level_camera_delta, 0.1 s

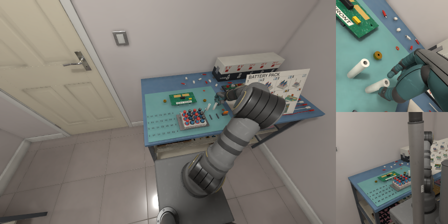R 334 571 516, -1 100 0, -18 -1 98, 12, tips 12 22 104, 13 57 105, 6 36 62. Base. Camera 652, 0 80 61, 100 0 0

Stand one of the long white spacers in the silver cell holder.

R500510499500500499495t500504500i500495500m500500500 B500500500
